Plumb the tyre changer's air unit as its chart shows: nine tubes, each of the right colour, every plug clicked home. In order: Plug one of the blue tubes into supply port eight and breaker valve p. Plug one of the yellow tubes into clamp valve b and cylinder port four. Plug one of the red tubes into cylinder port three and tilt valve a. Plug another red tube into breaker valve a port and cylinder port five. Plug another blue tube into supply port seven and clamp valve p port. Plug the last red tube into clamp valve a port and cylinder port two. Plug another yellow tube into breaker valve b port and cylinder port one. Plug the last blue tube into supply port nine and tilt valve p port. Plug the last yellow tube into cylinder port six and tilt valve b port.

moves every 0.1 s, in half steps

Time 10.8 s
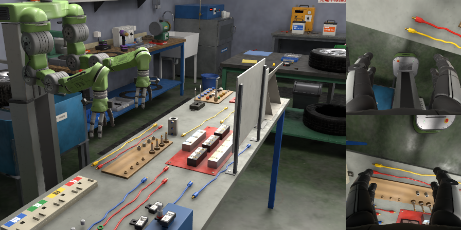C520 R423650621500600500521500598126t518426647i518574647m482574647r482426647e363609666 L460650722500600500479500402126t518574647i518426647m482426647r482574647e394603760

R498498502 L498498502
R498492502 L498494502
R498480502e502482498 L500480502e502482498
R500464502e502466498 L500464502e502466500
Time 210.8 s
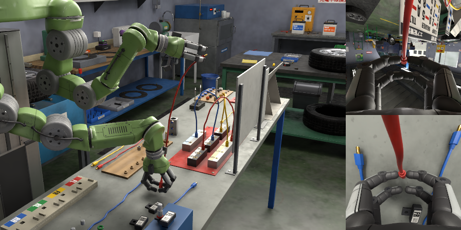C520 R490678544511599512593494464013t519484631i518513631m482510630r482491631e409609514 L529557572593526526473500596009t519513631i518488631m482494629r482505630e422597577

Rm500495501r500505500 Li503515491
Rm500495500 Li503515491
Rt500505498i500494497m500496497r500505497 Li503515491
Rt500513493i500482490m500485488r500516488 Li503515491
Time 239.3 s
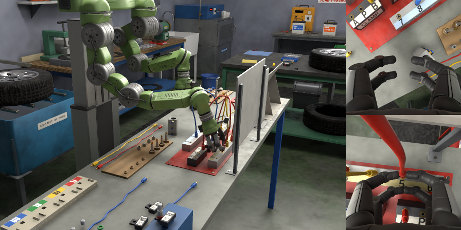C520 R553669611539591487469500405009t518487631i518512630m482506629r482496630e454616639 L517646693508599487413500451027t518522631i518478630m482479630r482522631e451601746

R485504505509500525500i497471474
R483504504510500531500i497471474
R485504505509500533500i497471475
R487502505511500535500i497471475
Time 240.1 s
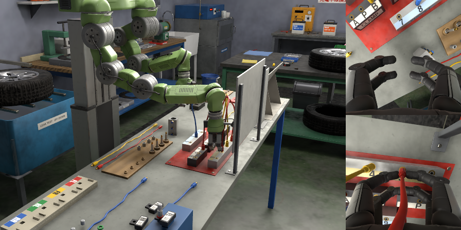C520 R550669612510599496469500405009t518487631i518512630m482506629r482496630e469605635 L517647693508599487413500451027t518522631i518478630m482479630r482522631e451601746

Ri497471475
Ri497471475
Ri497471475
R496508501i497471475
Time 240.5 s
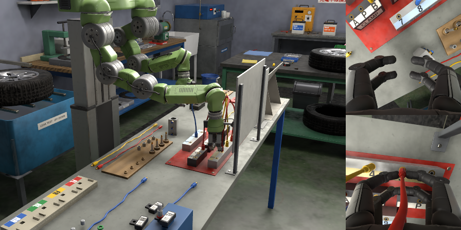C520 R550669612511599496469500405009t518487631i518512630m482506629r482496630e469605635 L517647693508599487413500451027t518522631i518478630m482479630r482522631e451601746

R496514501i497471475
R493518503502500502500i497471475
R491522502i496471476
R489526504i496471476
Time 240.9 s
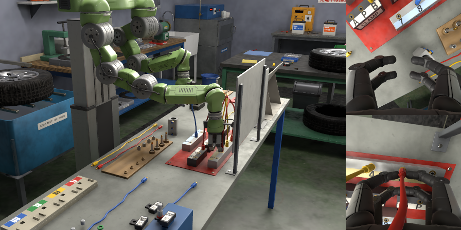C520 R550670612511599496468500405009t518487631i518512630m482506629r482496630e469605635 L516646693508599487413500451027t518522631i518478630m482479630r482522631e451601746

R489528504i496471477
R489528504i496471477
R487526503t500520485i500471479
R485526503
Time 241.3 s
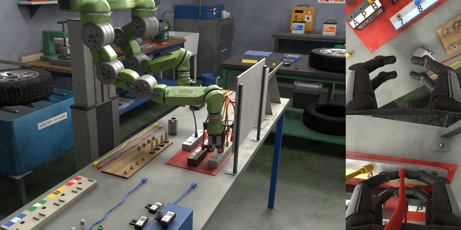C520 R550671612512599496468500405010t518487631i518512630m482506629r482496630e469606635 L517647693508599487413500451027t518522631i518478630m482479630r482522631e451601746

hold
hold
hold
R487522503
R489518504
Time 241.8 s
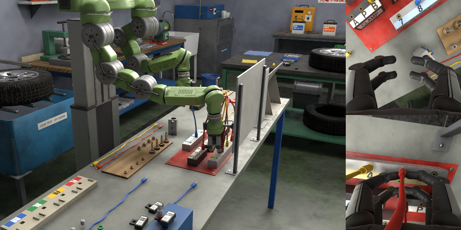C520 R550672612512599496468500405010t517487630i518512629m482506629r482496630e469606635 L517647693508599487413500451027t518522631i518478630m482479630r482522631e451601746

R491512502
R491506502
R494504501
R494504501
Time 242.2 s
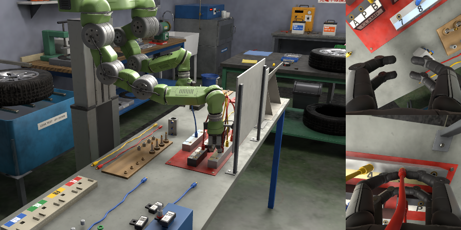C520 R550671612510599497468500405009t517487631i518512630m482506629r482496630e469605635 L517647693508599487413500451027t518522631i518478630m482479630r482522631e451601746

hold
R493504503
hold
R498498500500500500500
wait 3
